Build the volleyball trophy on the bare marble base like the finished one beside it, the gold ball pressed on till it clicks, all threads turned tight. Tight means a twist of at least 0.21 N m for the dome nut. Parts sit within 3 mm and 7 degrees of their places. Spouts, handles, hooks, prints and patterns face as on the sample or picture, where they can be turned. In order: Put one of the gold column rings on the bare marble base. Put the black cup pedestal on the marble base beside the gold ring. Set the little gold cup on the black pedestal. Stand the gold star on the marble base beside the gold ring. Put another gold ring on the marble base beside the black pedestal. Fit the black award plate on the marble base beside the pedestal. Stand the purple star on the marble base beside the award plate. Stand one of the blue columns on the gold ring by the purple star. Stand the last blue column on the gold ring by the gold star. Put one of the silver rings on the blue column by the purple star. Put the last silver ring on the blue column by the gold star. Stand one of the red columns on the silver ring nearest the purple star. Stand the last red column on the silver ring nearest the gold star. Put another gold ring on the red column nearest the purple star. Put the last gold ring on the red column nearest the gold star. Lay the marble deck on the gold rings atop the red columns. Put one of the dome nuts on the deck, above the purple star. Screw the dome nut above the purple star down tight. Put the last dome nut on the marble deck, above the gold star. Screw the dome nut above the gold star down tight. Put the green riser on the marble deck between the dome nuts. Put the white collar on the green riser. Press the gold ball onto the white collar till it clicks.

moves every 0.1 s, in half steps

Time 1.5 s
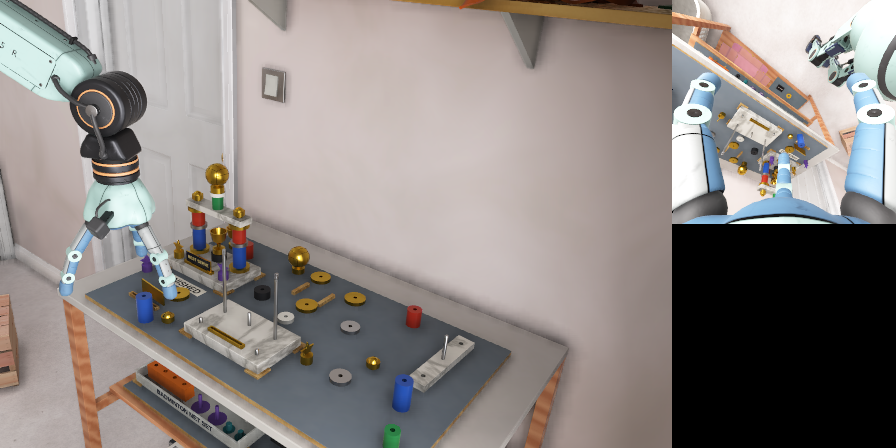C524 R429607436500600500411500547142t500418647i571541647m429541647e350509445

hold
B504502497
B515506489
B530512480
B542517472
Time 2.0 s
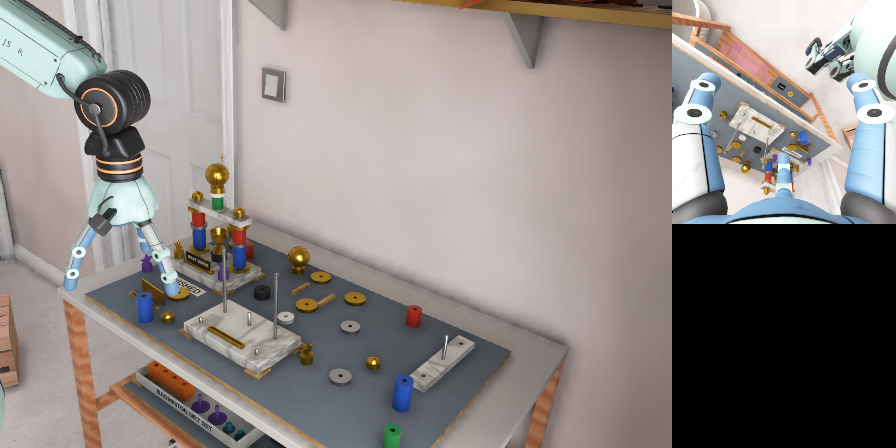C524 R430607439500600500413500549142t500418647i571541647m429541647e351509451

B550520466
B551519465
B546517469
B537514475
B524510483
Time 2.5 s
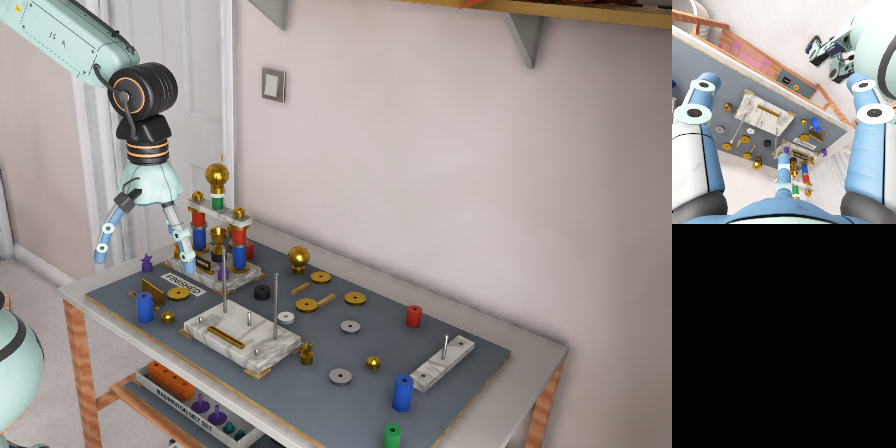C524 R434607458500600500420500560142t500418647i571541647m429541647e356509477

B511504492
hold
hold
hold
hold
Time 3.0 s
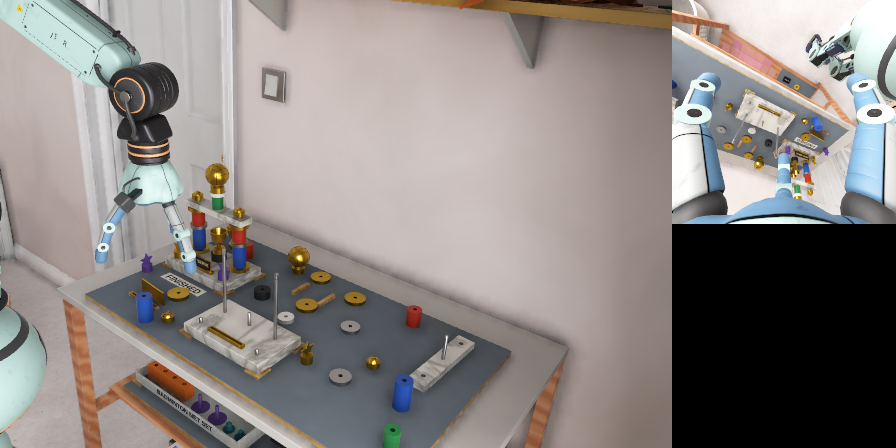C524 R434607458500600500420500560142t500418647i571541647m429541647e357509480

hold
hold
hold
R509488512500502500500
R520482527t500505500i495497500m505497500
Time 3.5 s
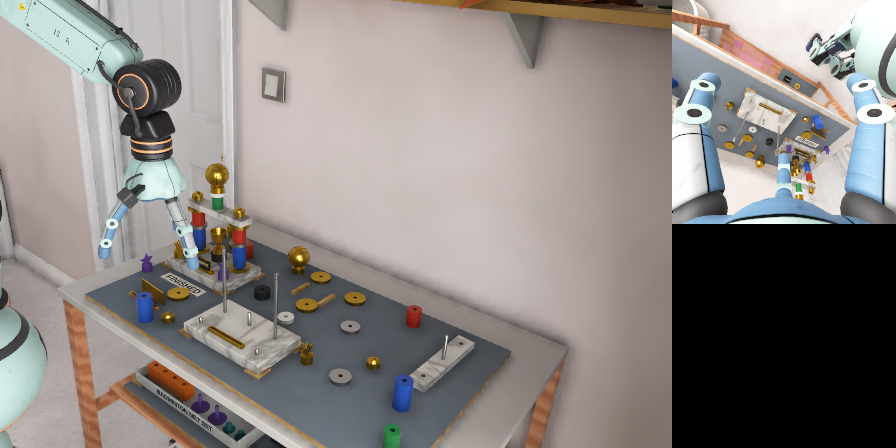C524 R435605460500600500421500561142t500418647i571541647m429541647e357509480

R537496552500504500500t500512500i490494500m510494500
R553518572500506500500t500511500i490494500m510494500
R559532582500508500500t500509499i491495499m509495499
R557540583502508500500t500506500i491495500m509495500
R554544584502508499500t500505500i490495500m510495500
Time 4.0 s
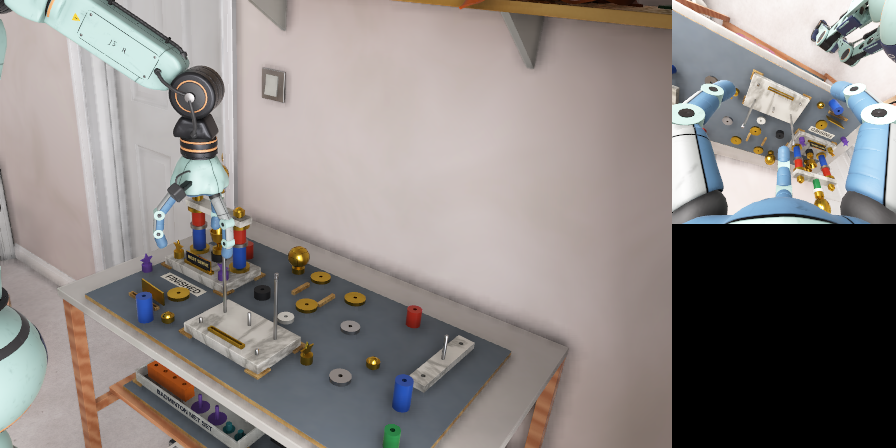C524 R449612480499600499425500566112t500434647i555532647m445532647e369511481

R554546584502506499500t500506500i490494500m510494500
R553548580502506499500t500507500i490494500m510494500
R551550580500508498500t500508500i490494500m510494500
R553552582500508498500t500508500i491495500m509495500
R551552580502506499500t500508500i496498500m504498500
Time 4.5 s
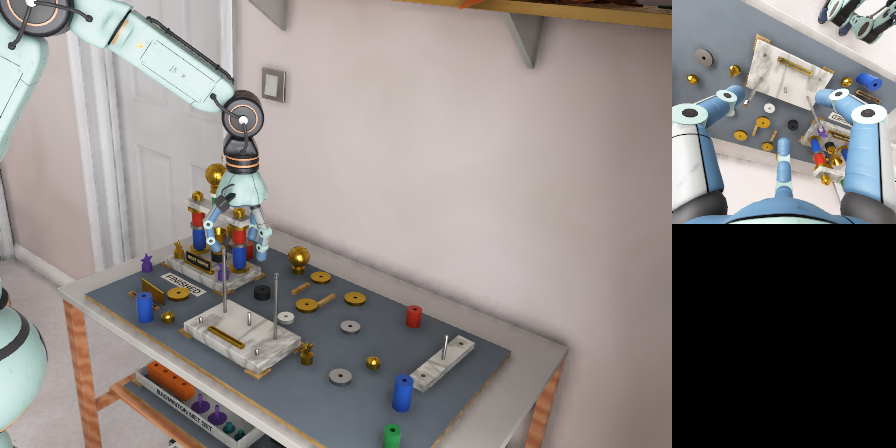C524 R464625502499600499429500570082t500445647i540523647m460523647e387519488

R550554577502506499500t500509500i497498500m503498500
R550556577502506499500t500509500
R552558578502508499500t500502500i493496499m507496499
R550560577502508500500t500513497i479488494m521488494
R546562574500506500500t500506499i494496499m506496499
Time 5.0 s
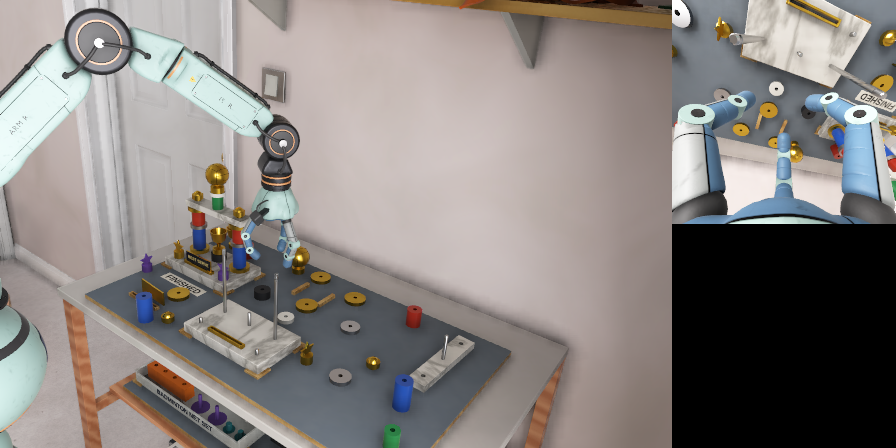C524 R477641523499600499434500575053t500459645i527516644m473516644e404534498

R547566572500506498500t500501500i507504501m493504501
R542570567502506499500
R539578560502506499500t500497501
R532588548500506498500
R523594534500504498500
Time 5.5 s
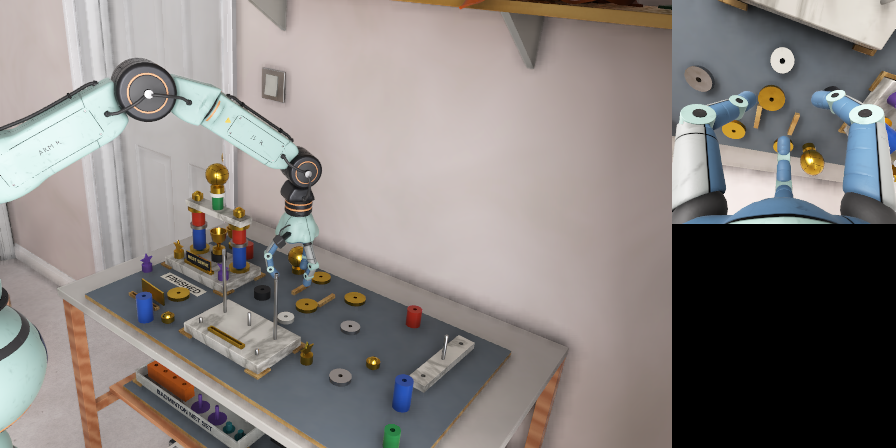C524 R487660539499600499438500578071t500457647i538522646m462522646e417555509

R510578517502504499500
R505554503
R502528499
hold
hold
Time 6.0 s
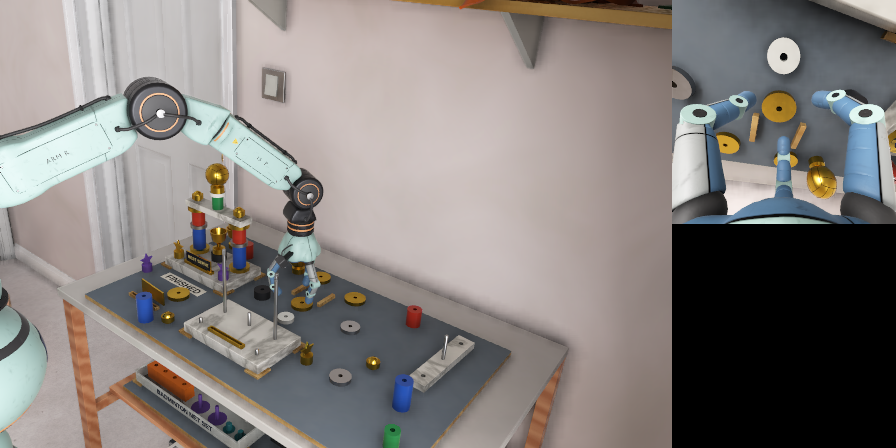C524 R488672541500600500439500579071t500457647i538522646m462522646e421563511

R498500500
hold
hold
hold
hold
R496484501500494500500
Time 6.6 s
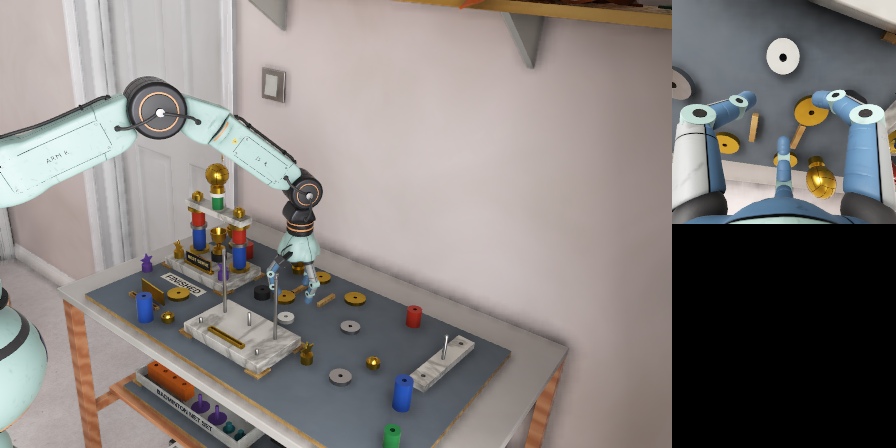C524 R488672541500600500439500579071t500457647i538522646m462522646e421563511

R489470504500484500500
R474466513500476500500
R459476519498468500500
R454498522498466500500
R456518521500466500500
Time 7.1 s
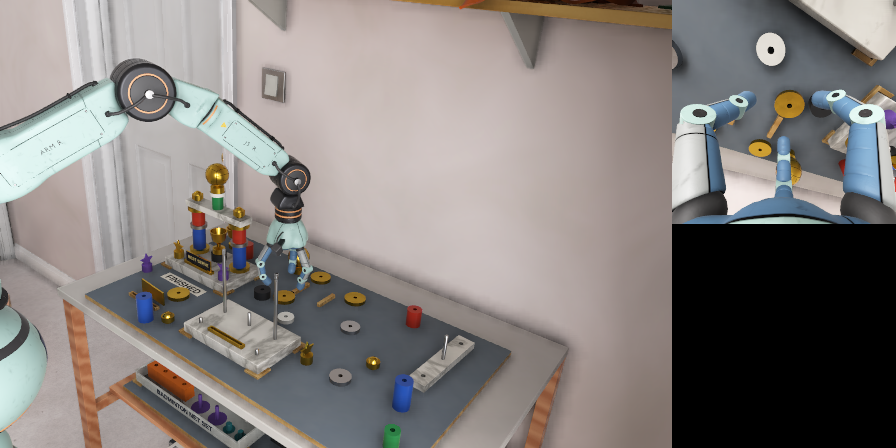C524 R480667545500600499422501563071t500457647i538522646m462522646e416555513

R468530515500472500500
R482532506500480500500
R493522503
hold
hold
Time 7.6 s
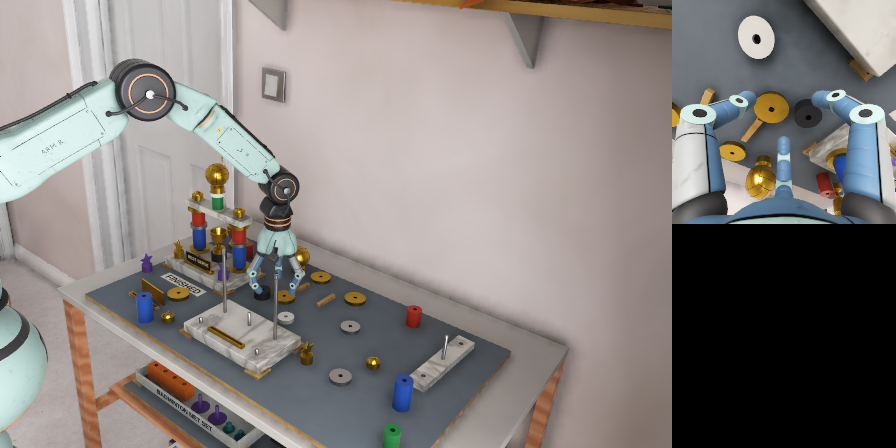C524 R476673547500600500413500550071t500457647i538522646m462522646e415556515

hold
R500516500
R500532500
R500536500
R500534500t500506500i495497500m505497500
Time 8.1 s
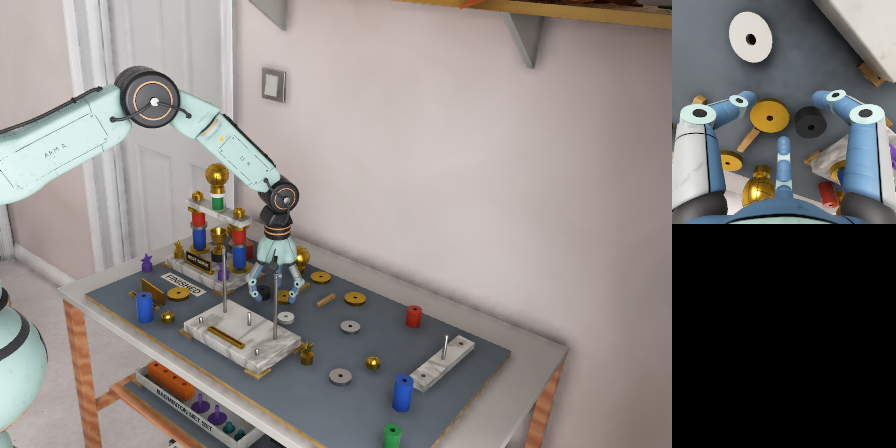C524 R475679547500600500413500550071t500457647i538522646m462522646e416559516

R500522500t500512500i490494500m510494500
R500510500t500512500i490494500m510494500
Rt500502500i498499500m502499500
Rt500503499i496498499m506497499
R498504500t500507497i493496497m510494497
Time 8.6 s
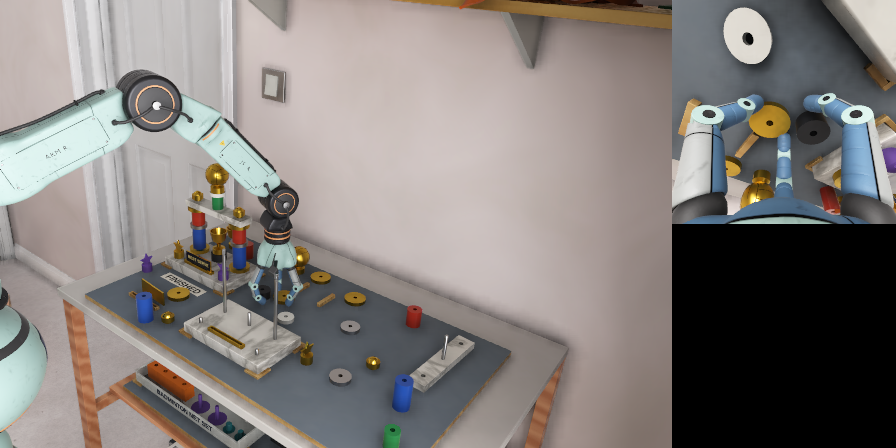C524 R476681547500600500413500550053t500466647i529516646m468519647e417561516

Rt500509497i491495497m512493496
Rt500510497i491495497m514492496
Ri494497499m512491497
Rm510489497
Rm508488497
Rt500509498i501500500m507489497
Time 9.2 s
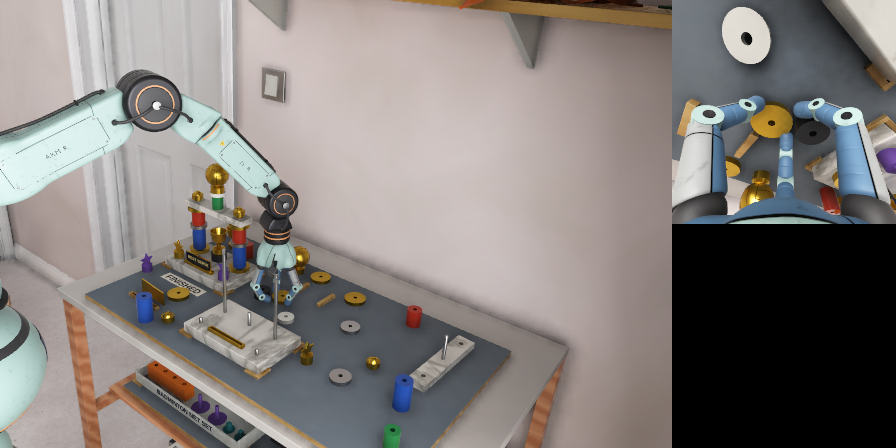C524 R475681547500600500413500550042t500467646i518511643m472520646e417561516

R500500500t500508499i502501501m506489498
R500496500t500507498i503502501m505490498
R500480500500502500500t500506498i503502501m504490498
R500460498500508500500t500506498i503502501
R495440495500520502500m504491499
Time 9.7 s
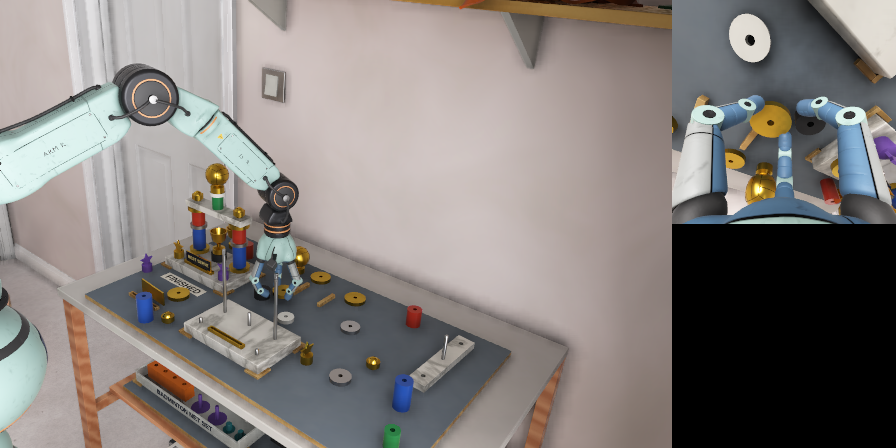C524 R475675547500600500416500554046t500466646i522513644m471519646e416558516

R489424493500530502500
R482422488500534500500m504492498
R477426482500536500500t500506499
R470432479500536500500
R469438476500536502500i501501500
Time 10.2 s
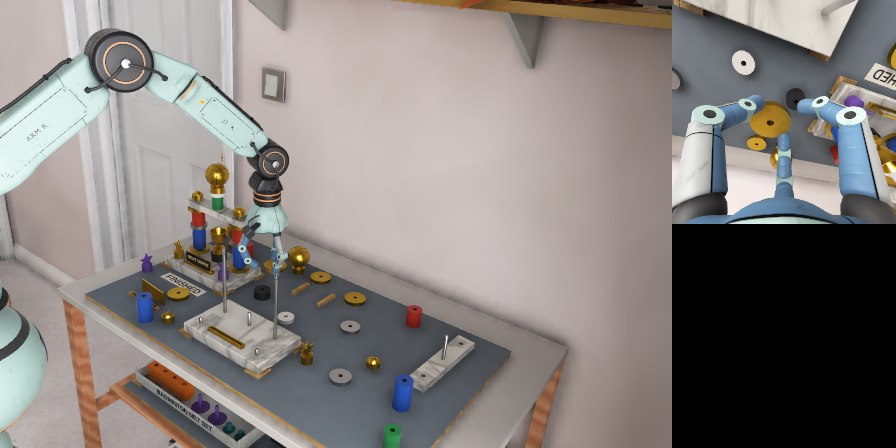C524 R469655542501600500438500578047t500466647i523513645m470518647e407543510

R467442476500536502500
R465446475500536502500
R463448473500536502500
R463450473498536500500
R463452473498536500500
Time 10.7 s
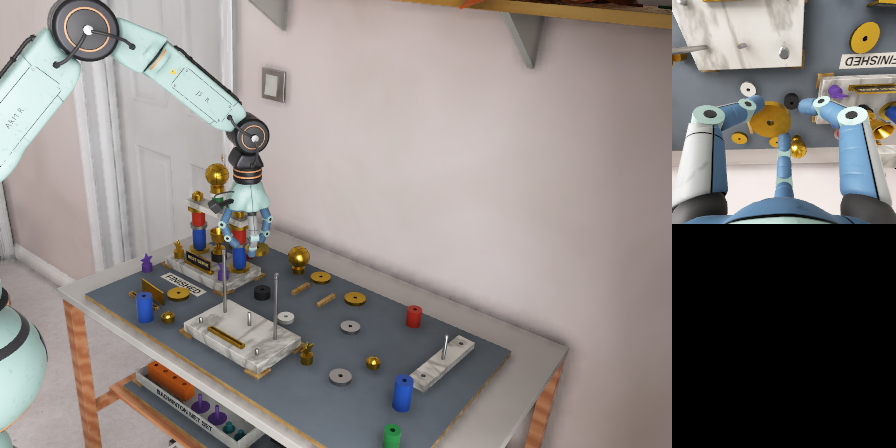C524 R459641535501600500468500595048t500466647i524514645m470518647e396529504

R463452475500534502500
R461456472500536502500
R461462472500536502500
R462472471500534502500
R464484471500532500500
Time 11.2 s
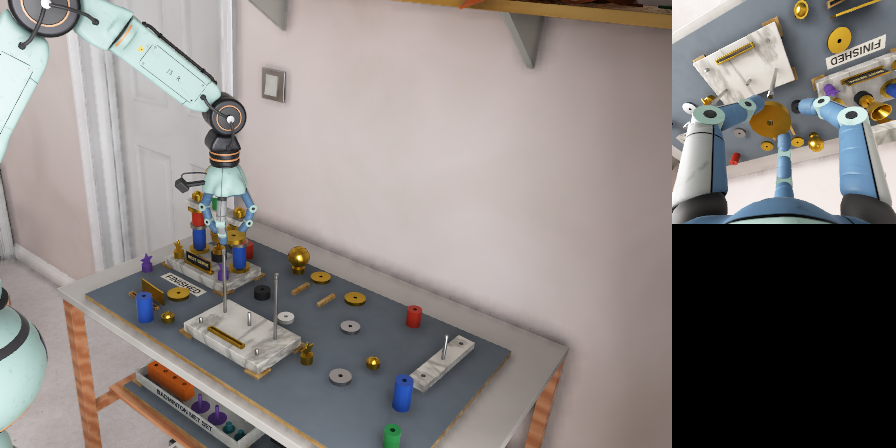C524 R449631528500600500501500600048t500466647i524514645m470518647e384520497

R472506479500526500500
R486522491500518502500
R495518497
R500508500500502500500
hold
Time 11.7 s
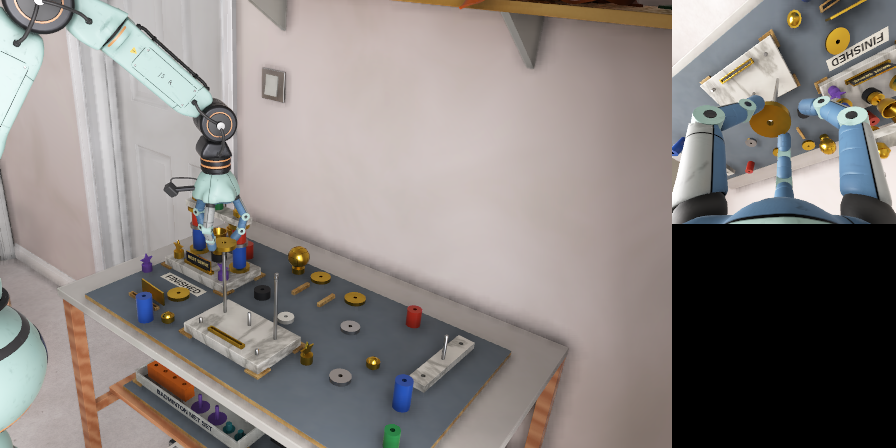C524 R446634525500600500513500599048t500466647i524514645m470518647e382519496

hold
R500504502
R501510504
R500514502
R500514500
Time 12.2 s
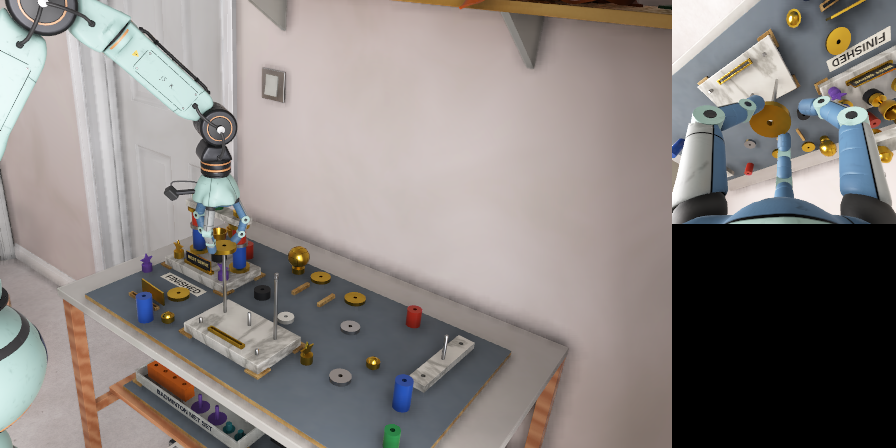C524 R446636526500600500513500599048t500466647i524514645m470518647e383519497

R500508500
hold
hold
R500518500497500497500
R498536500492500492500
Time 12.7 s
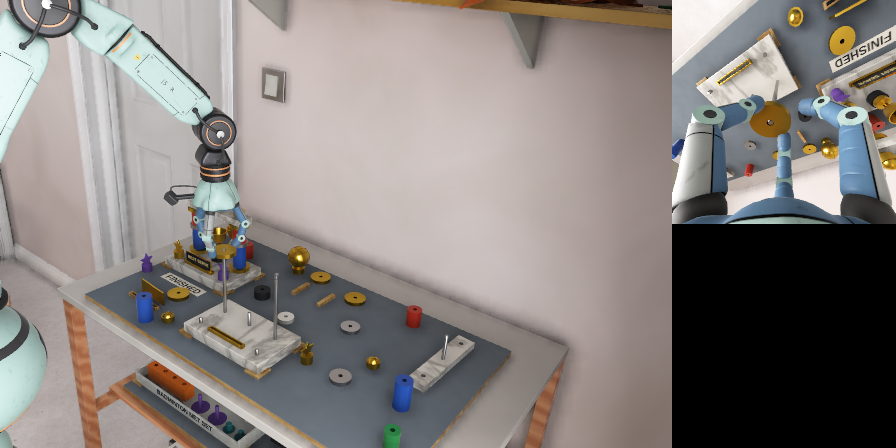C524 R446639526502600498513502599048t500466647i524514645m470518646e384520497

R498548501487500485500
R495560503485500478500
R497560503483500476500
R498558501483500477500
R498560501485500478500
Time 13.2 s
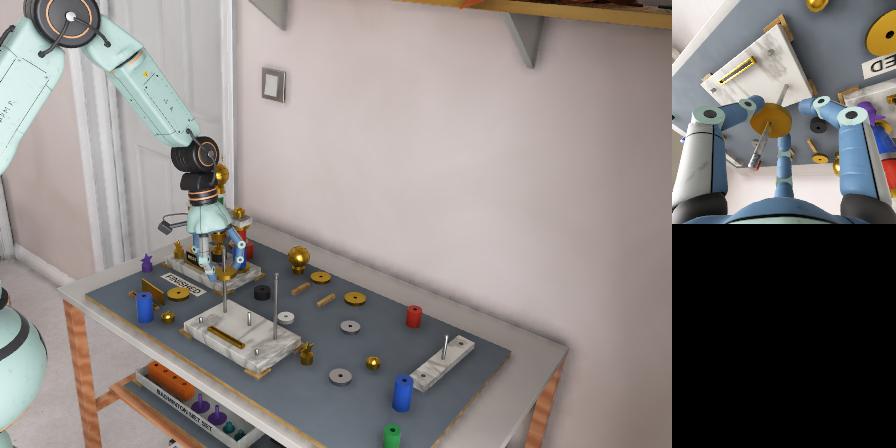C524 R445655526521596483514514598048t500466647i524514645m470518646e387525505

R498560501486500480500
R500560502
R500560500
R500556500
R500550500
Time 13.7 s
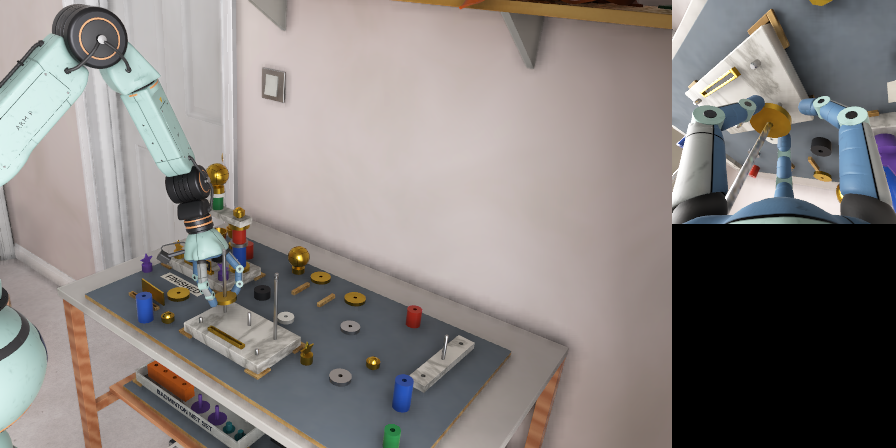C524 R445671526527594479515518597048t500466647i524514645m470518646e394534515

R500538500
R500526500
R500514500
hold
hold
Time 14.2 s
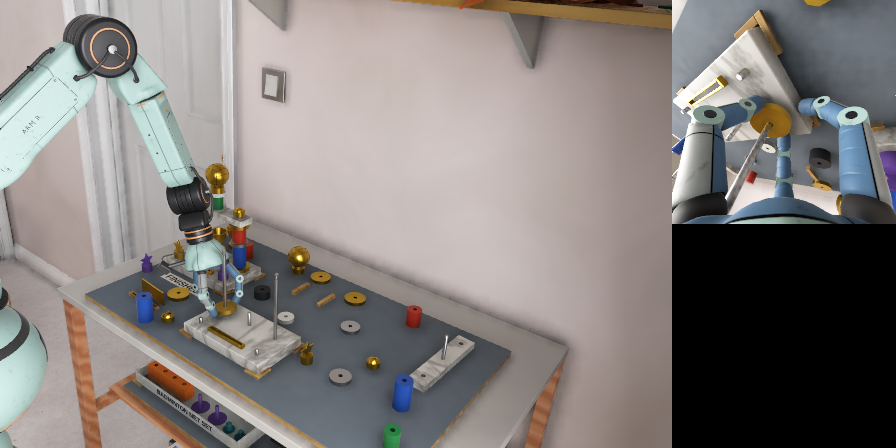C524 R445675526527594479515518597048t500466647i524514645m470518646e397538517

R500500500500502498500t500504499m503495499
Rt500501500m501498500
Rt500499500i501501500m499500500
Rt500497500i503502500m497501500
Rt500495500i505503500m496502500
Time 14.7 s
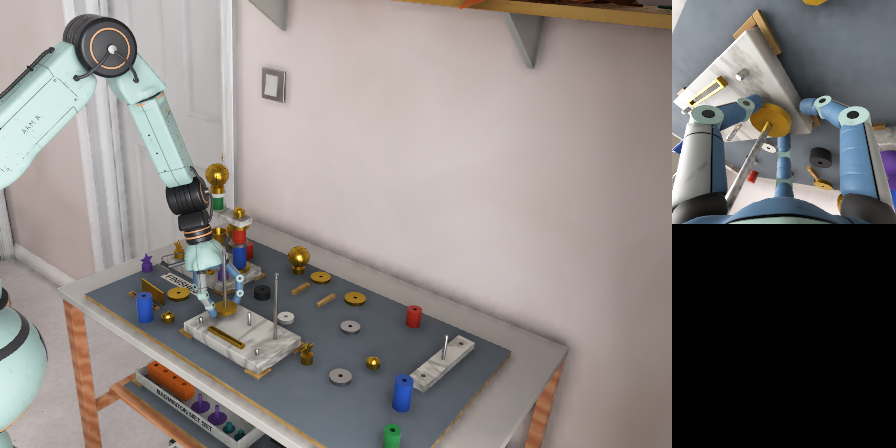C524 R445675526528594479516517597053t500464647i525515645m467519646e397538517

Rt500493500i509505501m494503500
R500498498t500496500i508504502m497502500
R500482500i507503501
R500460500i504502501m501500500
R500430500500502500500
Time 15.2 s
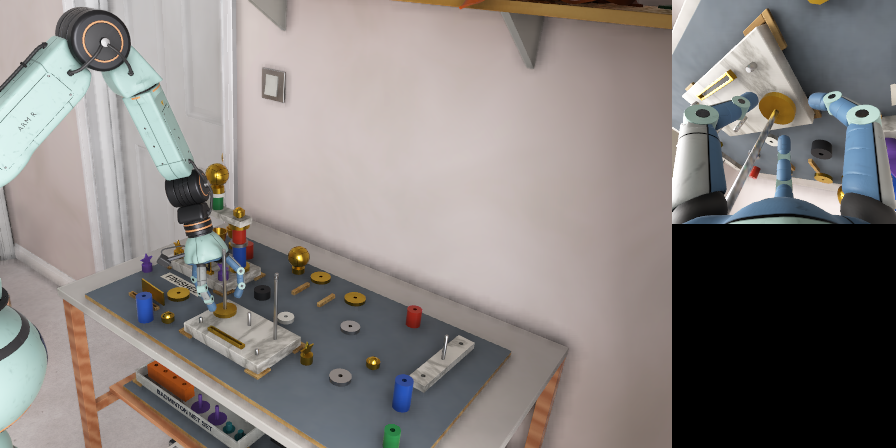C524 R445669526528594479516517597066t500459647i535520646m464521646e395535515

R504406499501502502500t500504499i497498500m503498500
R528406494507508506500t500506499i496498500m504497500
R560428489512514511500t500505500i496498500m504497500
R582466509515518514500t500504500i496498500m504497500
R588506537517518514500t500506499i492495498m508495498
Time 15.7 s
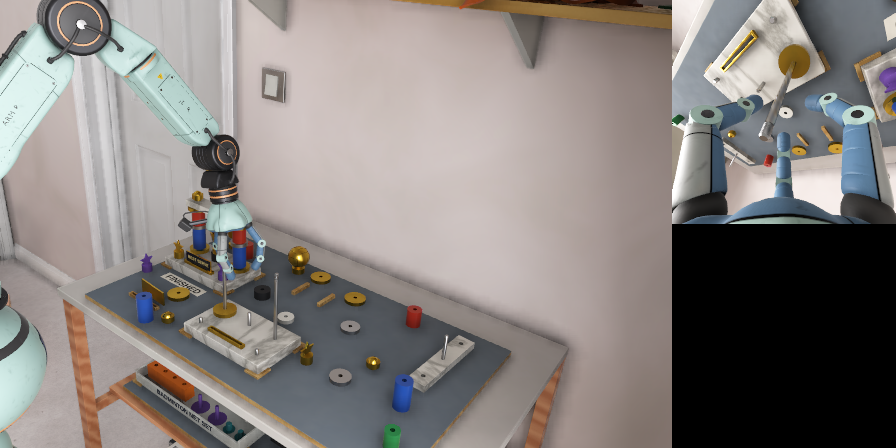C524 R456651526519597484525511596055t500465646i531518646m468518647e392528506

R573532564517518514500t500501500i499499500m502499500
R549544581517518514500
R523554587515518514500
R505562583513518513500
R498562563510514511500
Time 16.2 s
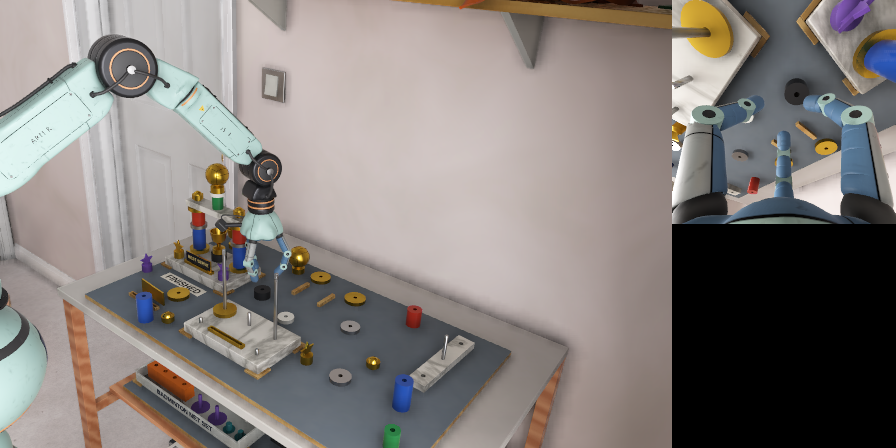C524 R467664547503600496540502591051t500466646i529517646m471517646e407546515

R497554532506508508500
R497534512505504503500
R500512502
hold
hold
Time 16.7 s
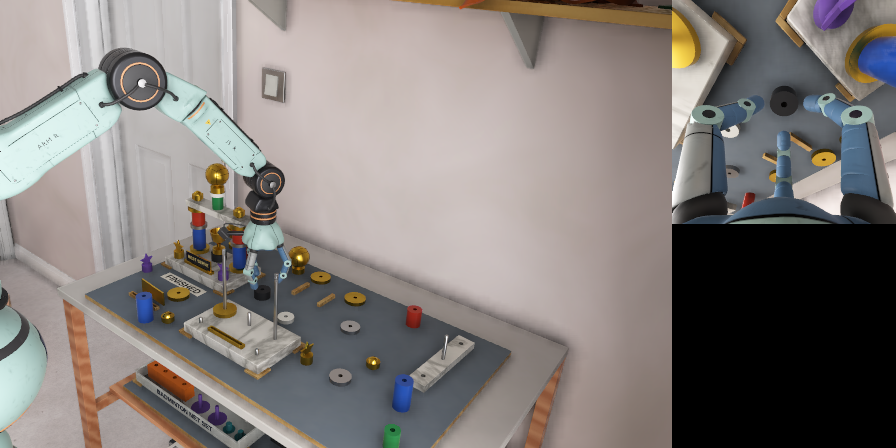C524 R467671551500600500544500590052t500466646i530517646m471517646e410552517

R498518500
R498534500t500505500i496498500m504498500
R500540500
R500536500t500505500i496498500m504498500
R500522500t500505500i496498500m504498500
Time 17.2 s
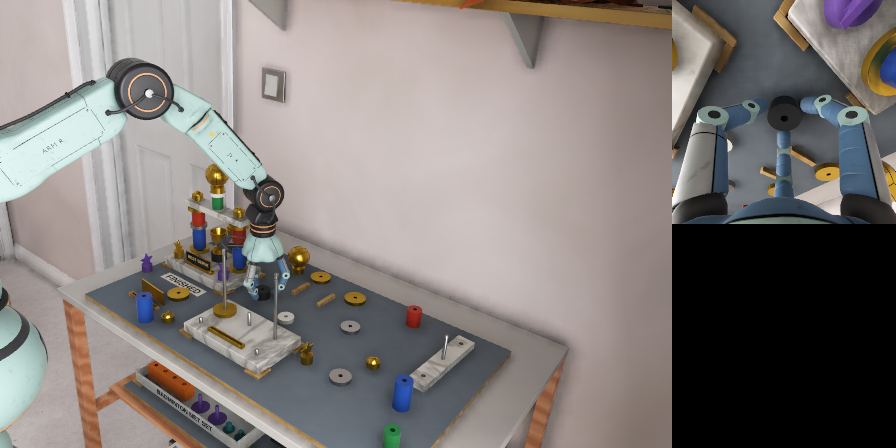C524 R467680551500600500544500590042t500471646i526515646m475515646e413556519

Rt500504500i496498500m504498500
Rt500505500i496498500m504498500
Rt500505500i496498500m504498500
R500496500t500501500i499499500m501499500
R500480498t500505498i493495497m507495497
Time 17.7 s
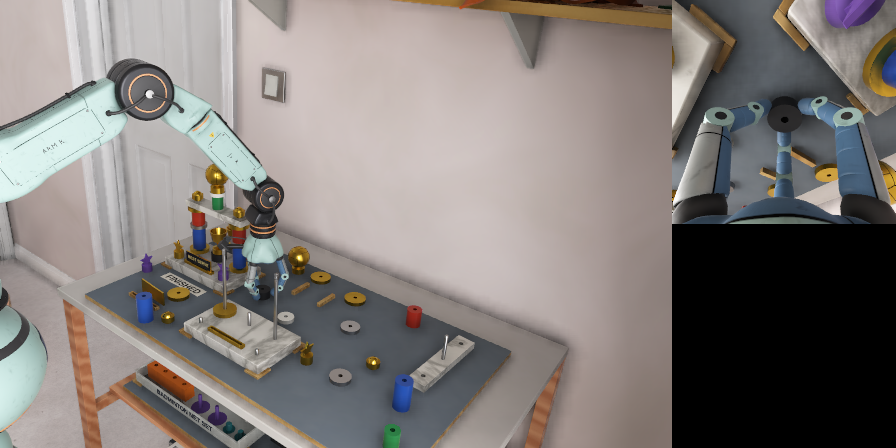C524 R467679551500600500544500590036t500475647i523513647m477513647e413557519

R500460492t500510495i487492493m514492493
R498442465t500513494i484490492m517490492
R495434435i485491493
R494434419m515491493
R494440410
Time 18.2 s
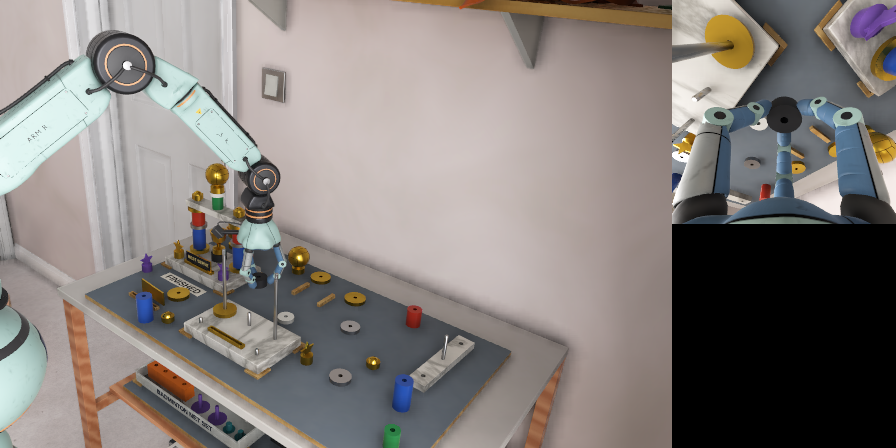C524 R466663537501600500544499590032t500476646i521513646m479513646e408543510

R493448406
R494456404
R495484408
R497514417498500501500
R499536444
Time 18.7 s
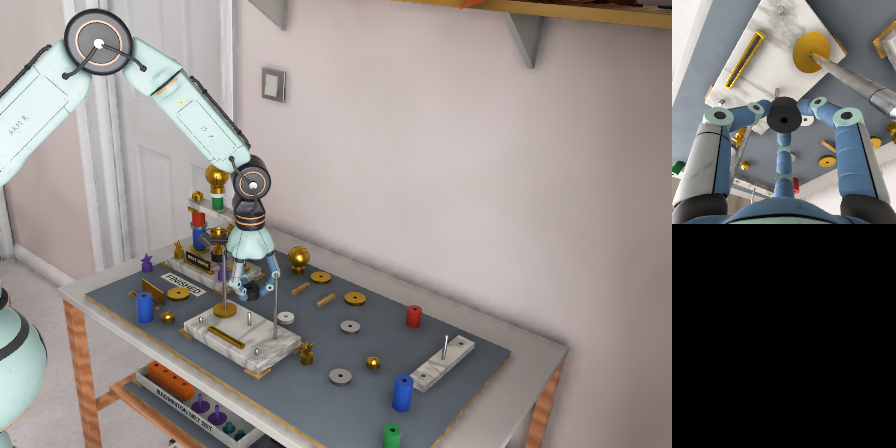C524 R464658514500600500544500590032t500476646i521513646m479513646e405534498

R499542477
R499528496
hold
hold
hold
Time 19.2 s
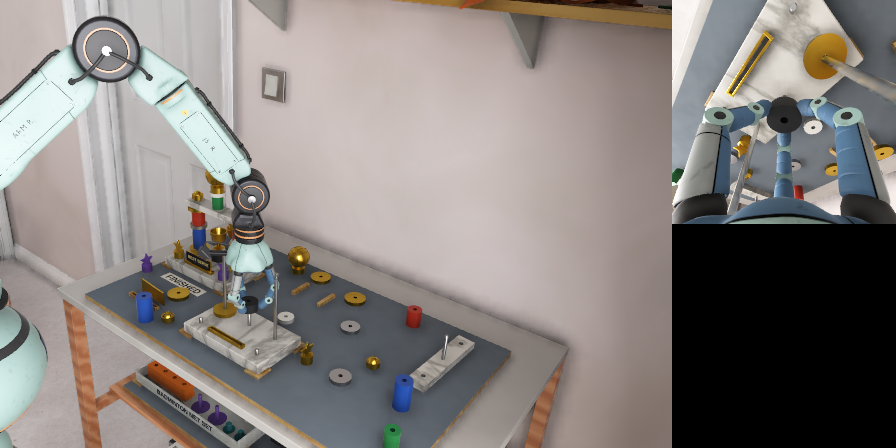C524 R464664511500600500544500590032t500476646i521513646m479513646e408536498

R500506502
R500512502498500500500
R500514500
R500514500
hold
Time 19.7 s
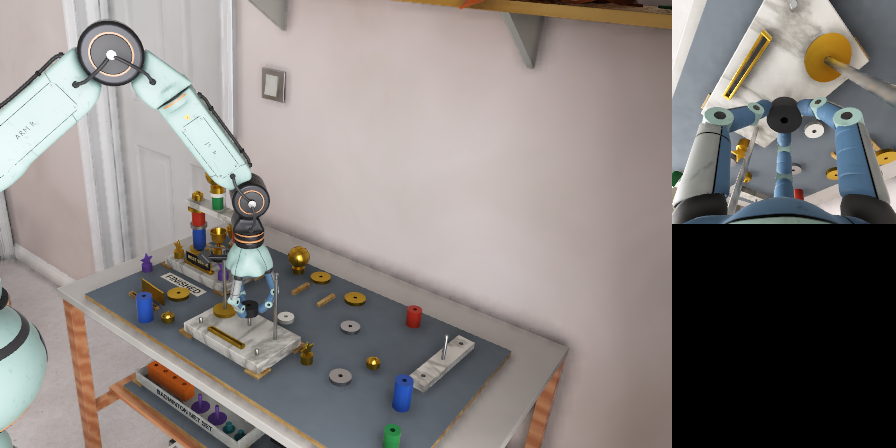C524 R464667511500600499544501590032t500476646i521513646m479513646e409538498

R500504500
hold
hold
R500516500
R500534500
R500536500
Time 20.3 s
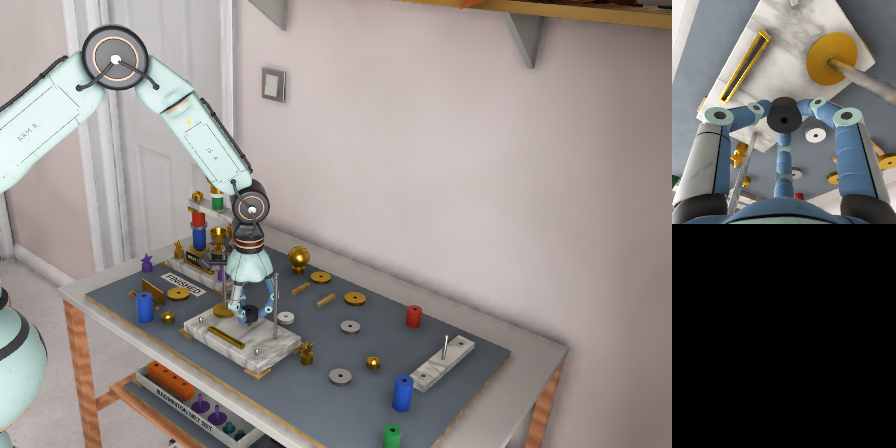C524 R464671511500600499544501590032t500476646i521513646m479513646e411540499

R500526500m514490493
R500512500
hold
hold
R500500500502502500500t500506498i493495497m508495497
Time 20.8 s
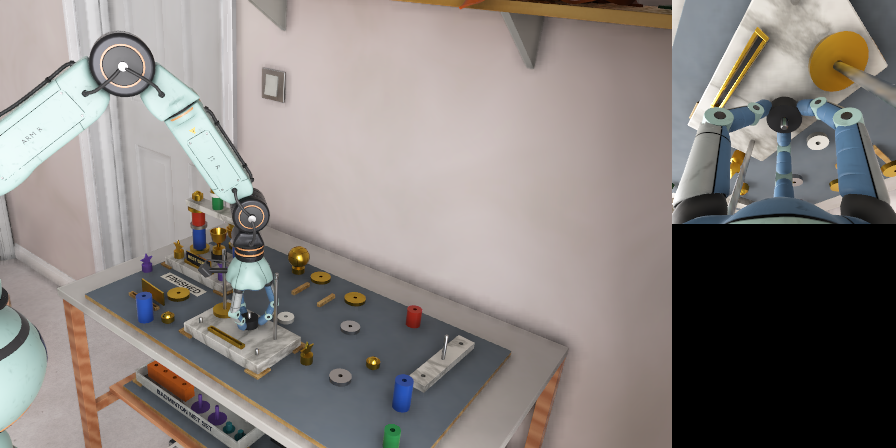C524 R464674511500600499544501590032t500476646i521513646m479512646e413542500

Rt500501500i499500500m501500500
R500500498500502500500t500498500i502501500m498501500
Rt500496500i503502500m497502500
R500502500t500493500i505503500m495503500
Rt500494500i505503500m495503500
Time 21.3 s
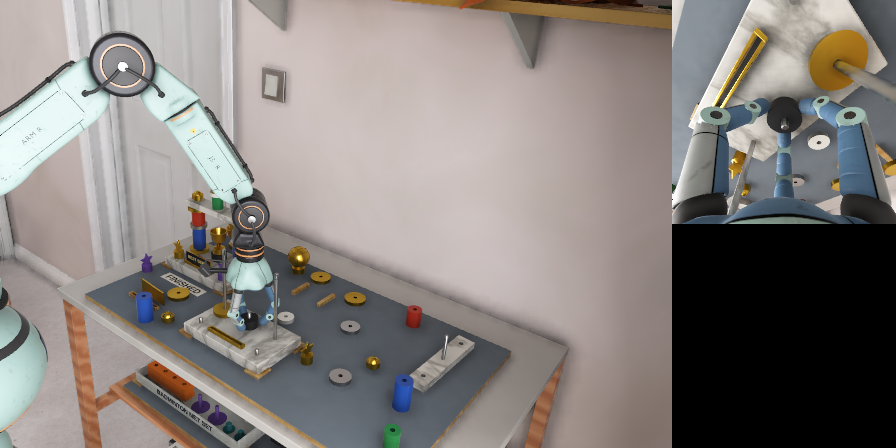C524 R464674511500600499545501589041t500471646i525515646m475515646e413542499

Ri503501500m497502500
R500486500
R500466500t500498500i502500500m498501500
R507442512500502500500t500496500i503502500m496502500
R518424527500504500500m497501500
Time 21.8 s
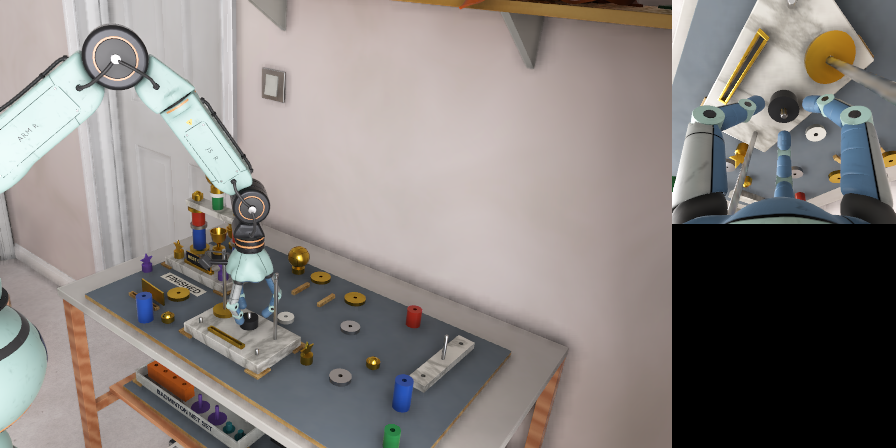C524 R465667512500600499546501589051t500466646i529517646m471517646e410539499

R533424551499506498500
R542444574499506498500
R545462590500506498500
R541476596500508498500
R536484601500508498500
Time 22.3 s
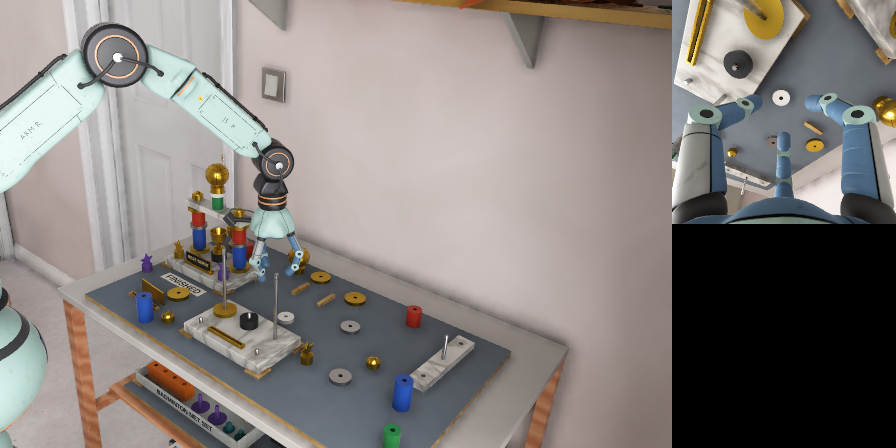C524 R475653532502600498551500586055t500464646i531518646m469518646e408541505

R529490603500508498500
R521494605501508496500
R514498606501506496500
R506500606501506496500
R498502606501508496500
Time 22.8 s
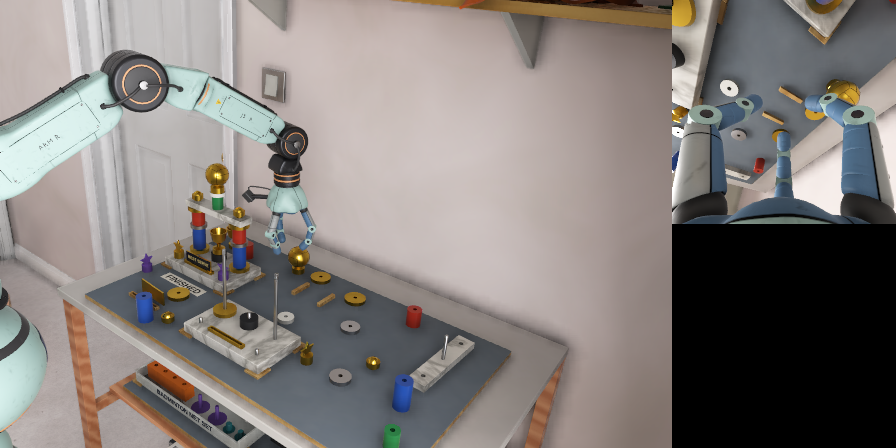C524 R481651558504600498556500583055t500464646i531518646m469518646e411554519

R487504608501508496500
R479506608501508496500
R468506601500506498500
R459506597500506498500
R447508594501508496500
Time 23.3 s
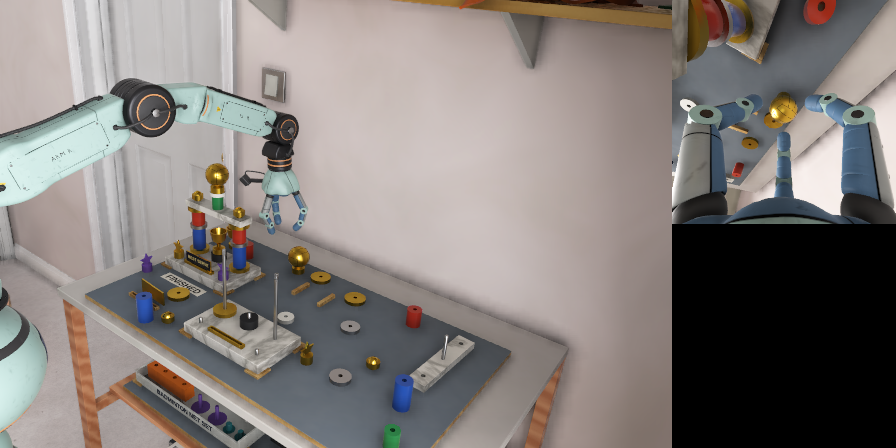C524 R474653589506600497563499578055t500464646i531518646m469518646e408570533

R436510588501508496500
R427512577502506499500
R421514568502506499500
R415514556501508496500
R407518548501508496500
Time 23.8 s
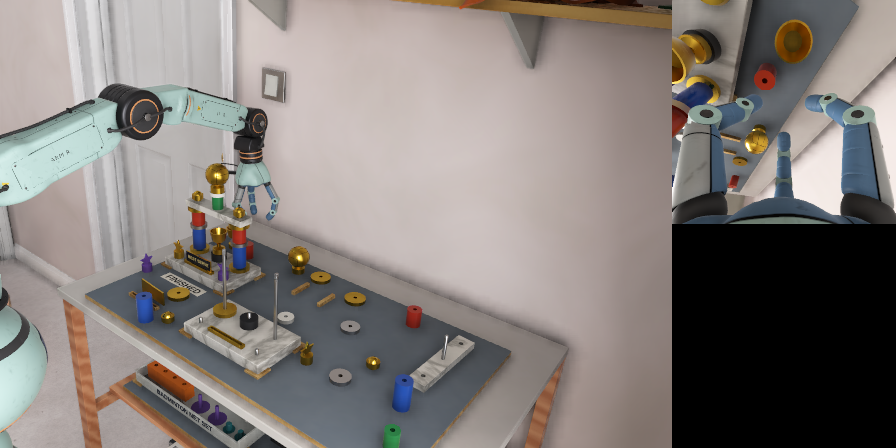C524 R454656610509600497568496573055t500464646i531518646m469518646e398573544

R420522535
R443524517500504500500
R470518507
R489508502
R498502500
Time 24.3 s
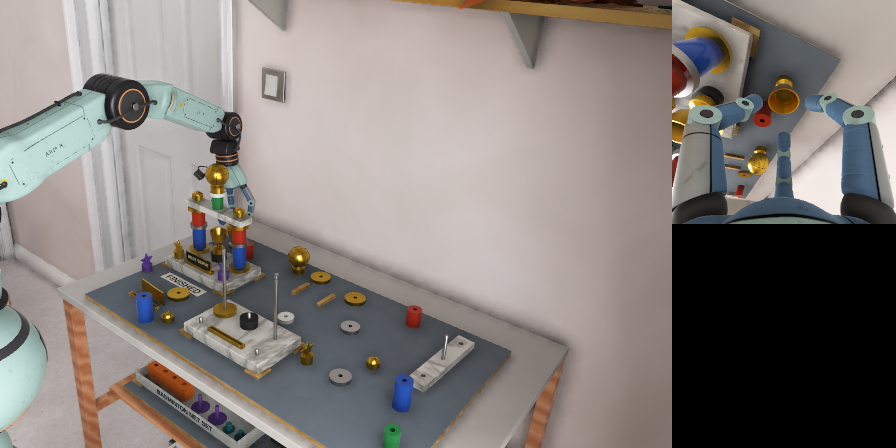C524 R440661615510599497570495571055t500464646i531518646m469518646e391570547

hold
hold
R500512500
R500532498
R500556498
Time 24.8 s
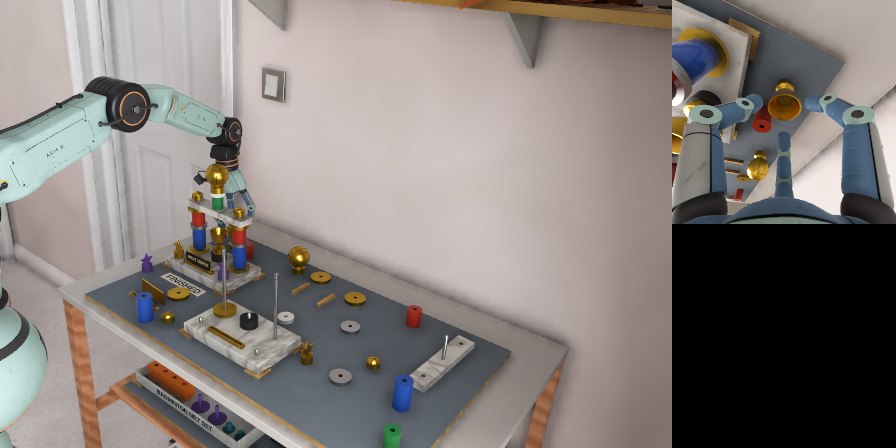C524 R440665615510599497570495571055t500464646i531518646m469518646e392571547

R502576500t500501500m501500500
R500578500t500504500i496498500m504498500
R500558500
R500534500t500504500i497498500m504498500
Rt500504500i497498500m504498500
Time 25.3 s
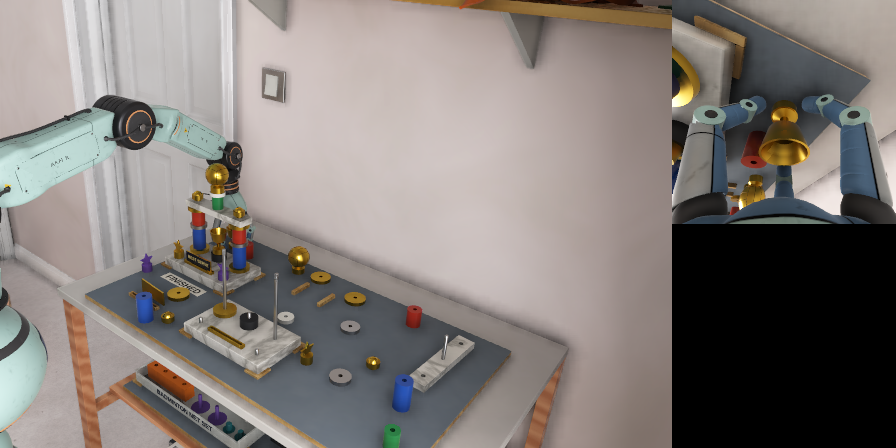C524 R440681615510599497570495571046t500469646i527516646m473516646e393581549

Rt500504500i497498500m504498500
Rt500504500i497498500m504497500
Rt500504500i497498500m504497500
Rt500504500i497498500m504497500
Rt500504500i497498500m504498500
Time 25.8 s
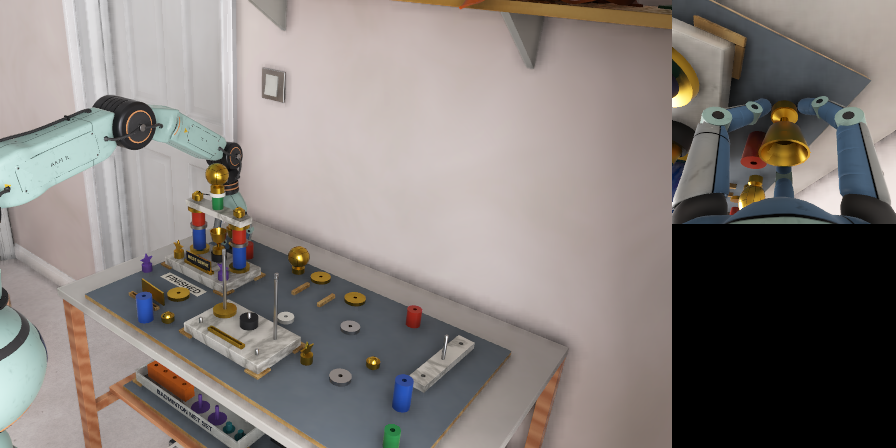C524 R440681615510599497570495571034t500475646i523513646m479512647e393581549

Rt500504500i497498500m504498500
Rt500504500i497498500m504498500
R500494500t500504500i497498500m504498500
R502476500t500501500i499500500m501499500
R515456499t500504498i494497498m506496497
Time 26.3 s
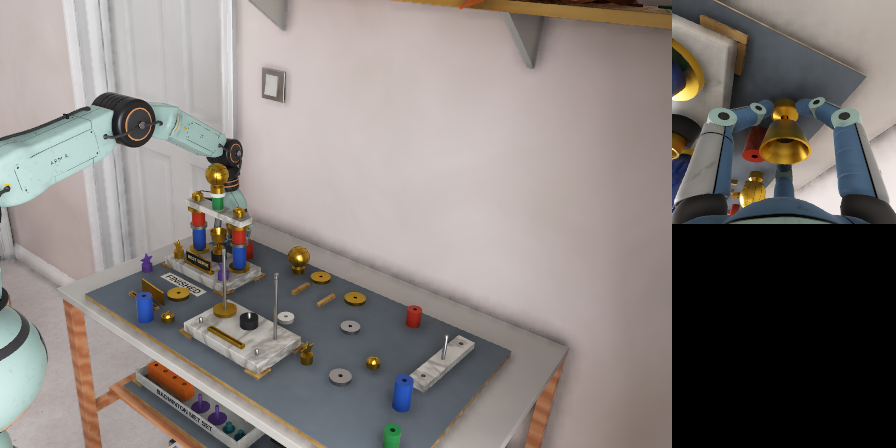C524 R441677615510599497570495571028t500478647i521512647m482511647e393580549

R545444494t500508496i489494495m511493494
R572442482t500511495i487492493m514492492
R584452464t500510496m513492493
R586458446i488493494
R579464432m512493494
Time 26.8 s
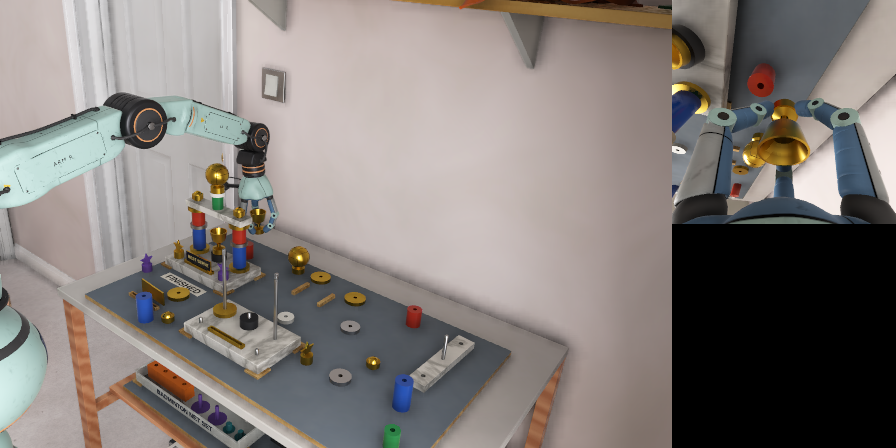C524 R461663605510599497570495571025t500479646i519511646m484510646e401578543

R571468422i489493495
R563470416
R556472410
R547474404
R540476398
